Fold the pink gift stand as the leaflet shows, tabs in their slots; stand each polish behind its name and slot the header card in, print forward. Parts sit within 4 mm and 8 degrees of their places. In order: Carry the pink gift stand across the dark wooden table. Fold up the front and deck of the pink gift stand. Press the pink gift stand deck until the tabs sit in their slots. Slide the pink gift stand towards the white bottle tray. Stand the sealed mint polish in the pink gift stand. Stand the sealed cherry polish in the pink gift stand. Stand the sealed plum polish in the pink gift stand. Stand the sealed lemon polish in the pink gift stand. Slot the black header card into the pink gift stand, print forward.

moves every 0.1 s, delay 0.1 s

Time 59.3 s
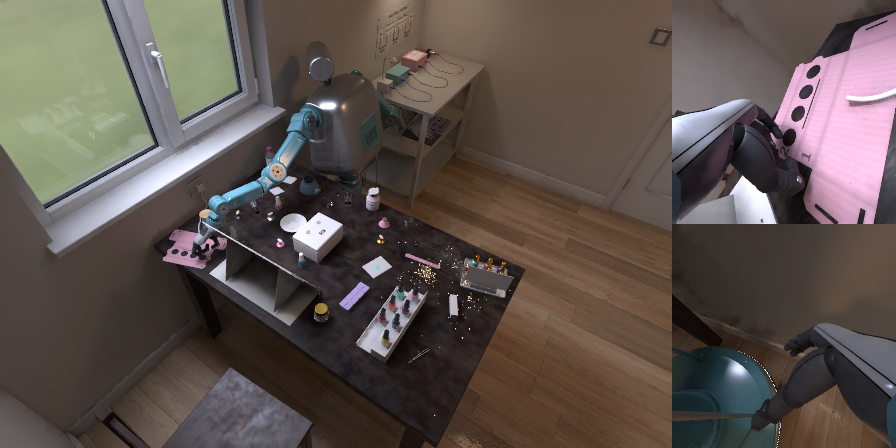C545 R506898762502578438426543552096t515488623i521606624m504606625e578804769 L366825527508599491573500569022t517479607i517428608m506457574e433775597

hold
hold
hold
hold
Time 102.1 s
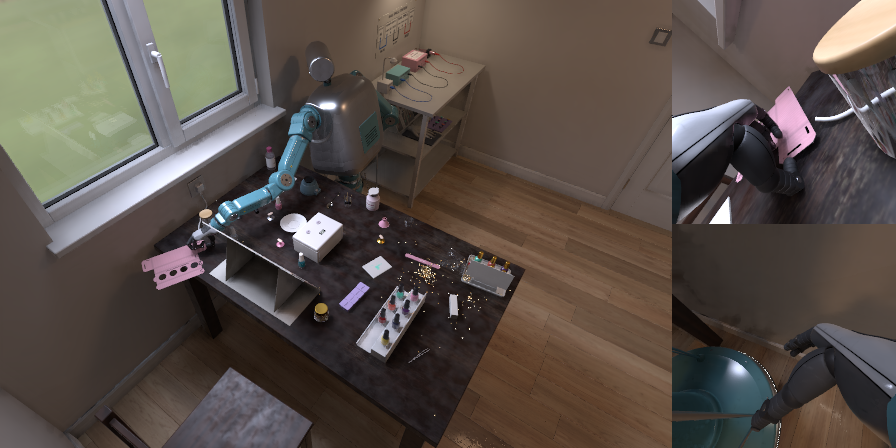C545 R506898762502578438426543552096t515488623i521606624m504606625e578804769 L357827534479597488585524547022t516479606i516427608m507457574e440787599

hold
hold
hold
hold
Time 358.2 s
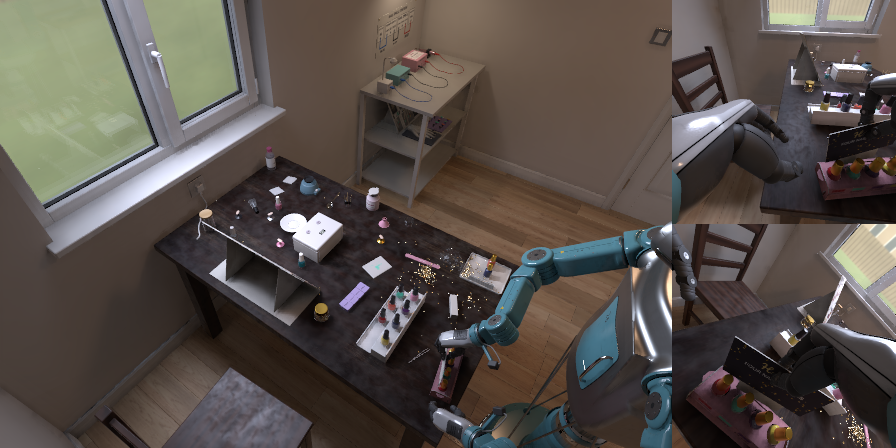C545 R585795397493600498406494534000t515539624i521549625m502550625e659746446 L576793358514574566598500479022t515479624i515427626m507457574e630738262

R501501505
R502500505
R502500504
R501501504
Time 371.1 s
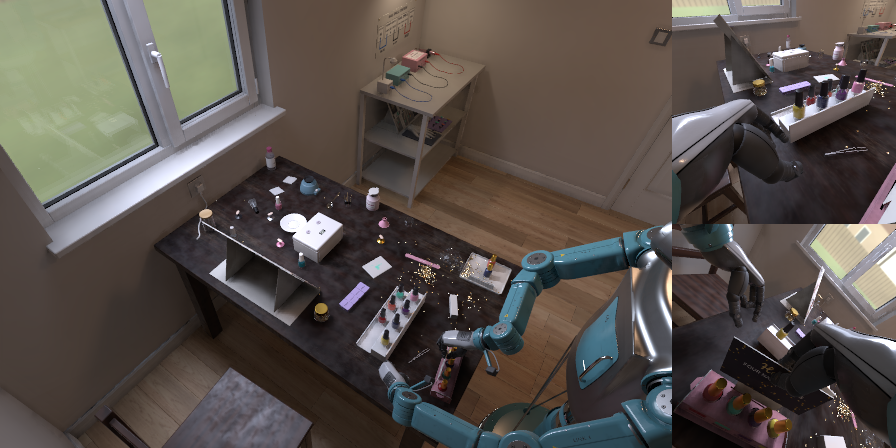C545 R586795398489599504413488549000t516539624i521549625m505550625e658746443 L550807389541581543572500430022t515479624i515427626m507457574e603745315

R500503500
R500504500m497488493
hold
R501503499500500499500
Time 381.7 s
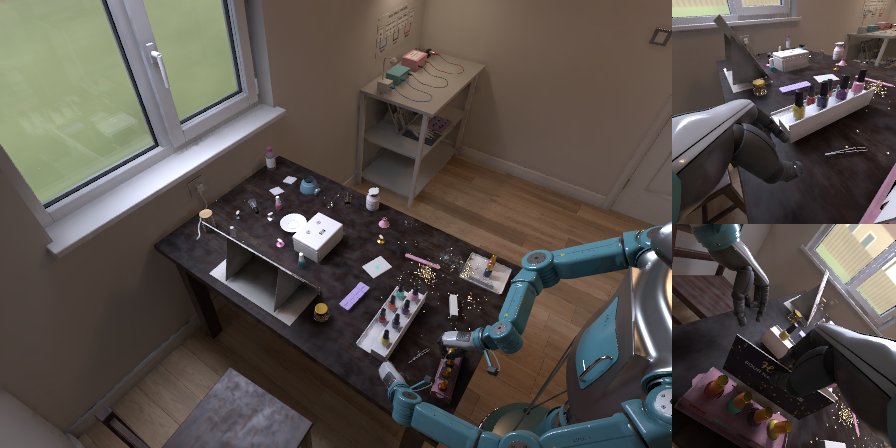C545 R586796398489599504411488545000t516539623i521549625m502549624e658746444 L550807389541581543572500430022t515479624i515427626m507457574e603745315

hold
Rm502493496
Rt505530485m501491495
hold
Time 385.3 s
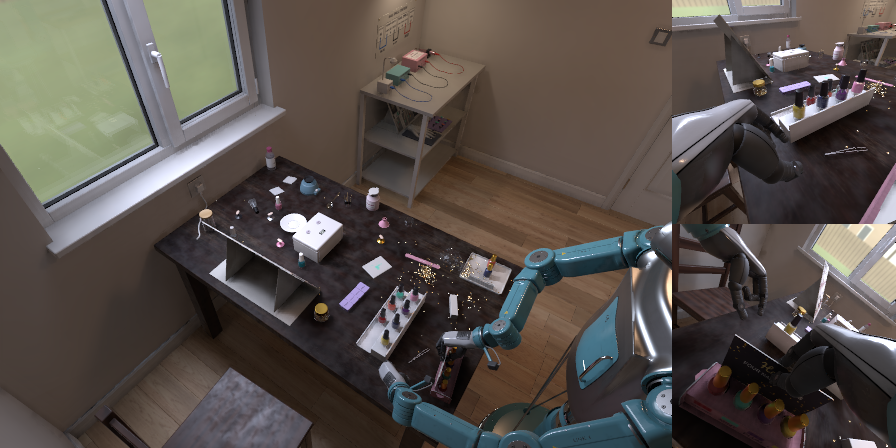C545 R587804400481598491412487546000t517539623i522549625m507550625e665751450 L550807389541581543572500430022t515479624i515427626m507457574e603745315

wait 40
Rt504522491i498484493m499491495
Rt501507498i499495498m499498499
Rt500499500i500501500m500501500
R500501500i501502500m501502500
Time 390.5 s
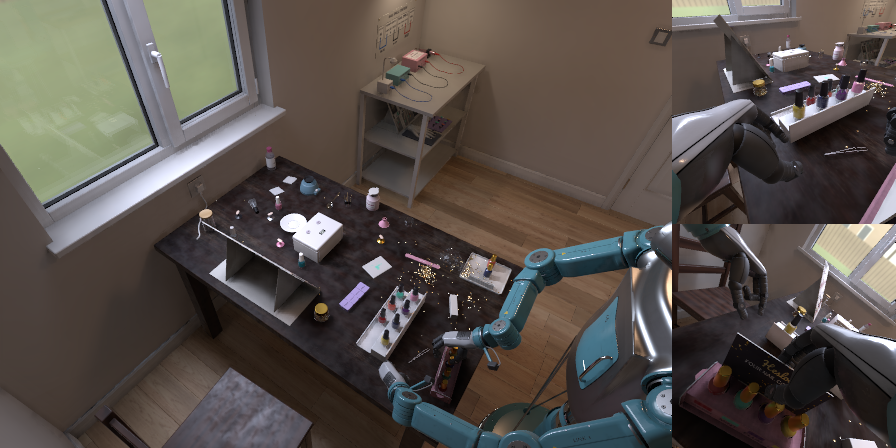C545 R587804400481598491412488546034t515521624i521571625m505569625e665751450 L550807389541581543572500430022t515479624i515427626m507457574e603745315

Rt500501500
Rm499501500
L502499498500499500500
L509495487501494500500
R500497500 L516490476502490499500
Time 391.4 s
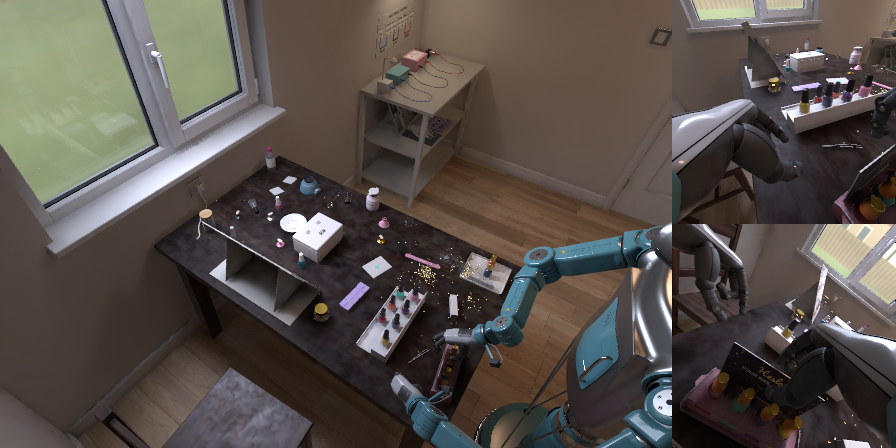C545 R587797400481598490412488546035t515522624i521572625m504572625e664750451 L557802378533579551583501444022t515479624i515427626m507457574e608742290

R521474525492506503500 L522488473502488498500
R529481532489507504500e530502540 L522488473503488498500
R534490534486508506500e540505541 L522488474503488498500
R536495532485509506500e548507538 L522487474503488498500
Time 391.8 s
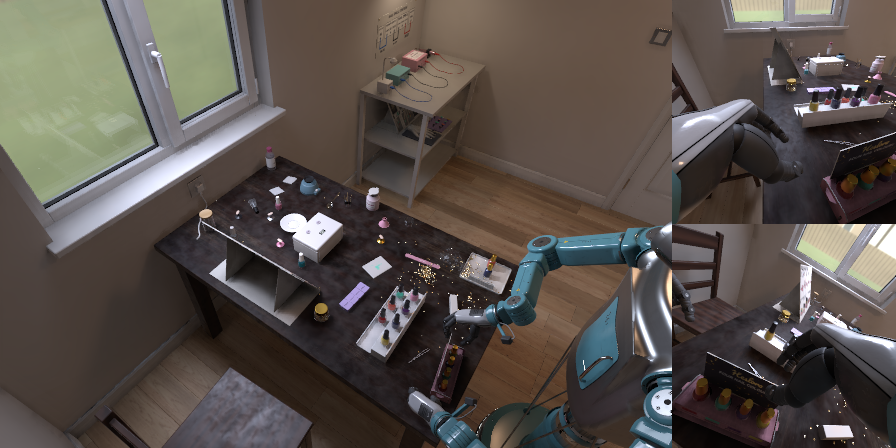C545 R596786410476595481416489553035t515522624i521572625m504572625e672749465 L566796366525577559592501460022t515479624i515427626m507457574e614734273

R538498531485510506500e552506533 L521487474502487498500
R538500530485510506500e555503530 L519489476502488499500
R538501529485509506500e558498527 L511494485
R534501526486508506500e554494523
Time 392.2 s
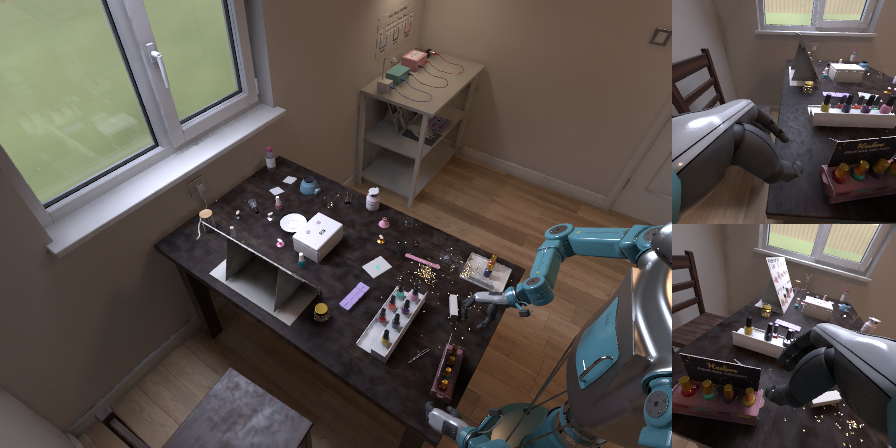C545 R611784422463586465425495566035t515522624i521572625m504572625e694751480 L574791356515574565597500477022t515479624i515427626m507457574e626731260

R520501516492505503500
R506501505 L500501500
hold
R499500500500500500500
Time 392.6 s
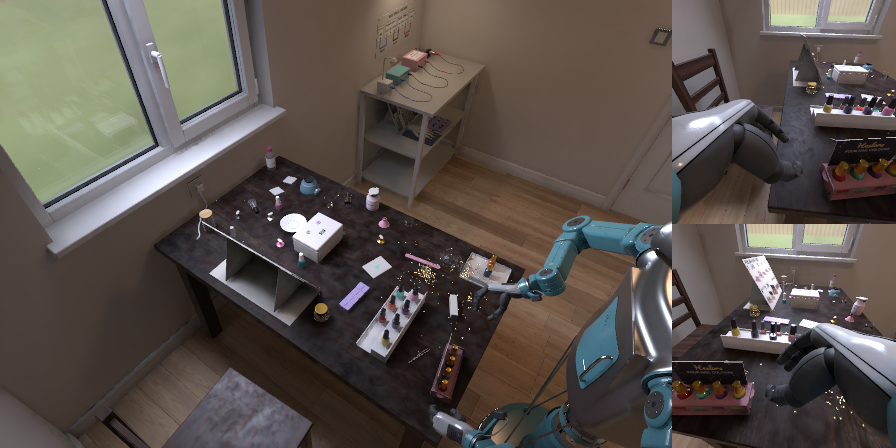C545 R621784429456579457431500572035t515522624i521572625m504572625e708750486 L575790354514574566598500479022t515479624i515427626m507457574e627730259

hold
hold
hold
hold
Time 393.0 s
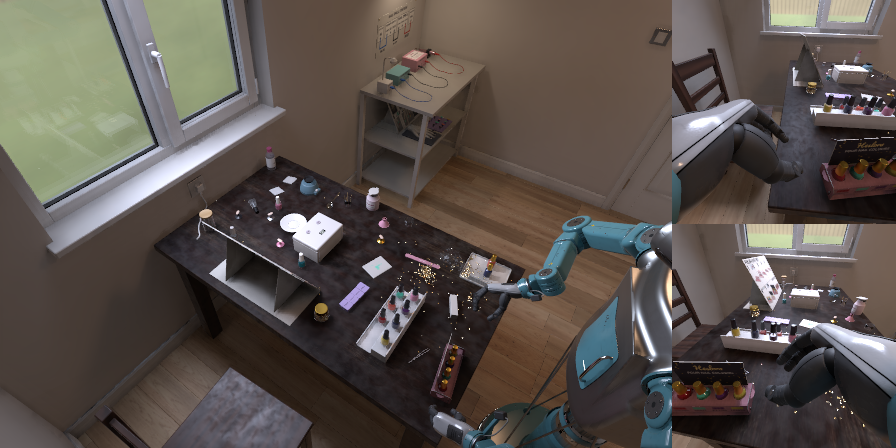C545 R620784429456579457431500572035t515522624i521572625m504572625e708749486 L575790354514574566598500479022t515479624i515427626m507457574e627730259

hold
hold
hold
hold
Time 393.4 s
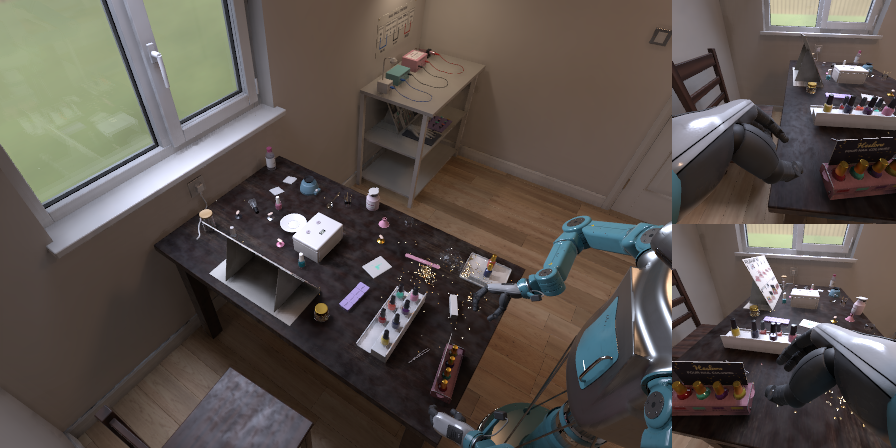C545 R620784429456579457431500572035t515522624i521572625m504572625e708749486 L575790354514574566598500479022t515479624i515427626m507457574e627730259

hold
hold
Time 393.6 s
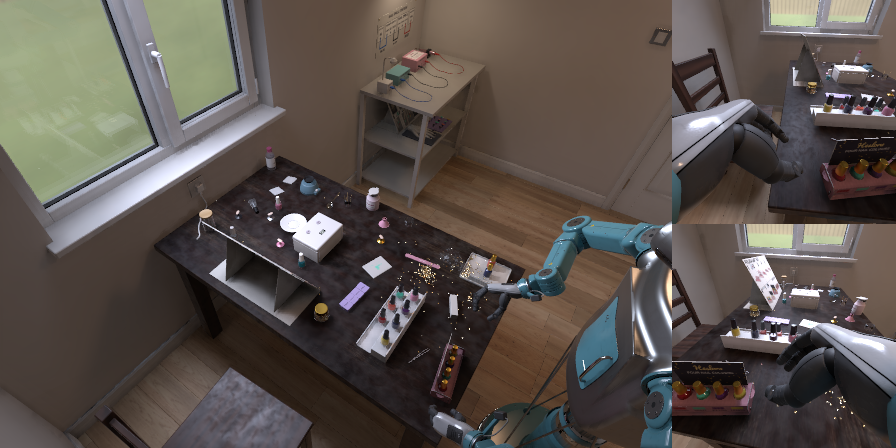C545 R620784429456579457431500572035t515522624i521572625m504572625e708749486 L575790354514574566598500479022t515479624i515427626m507457574e627730259

hold
hold
hold
hold
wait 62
done
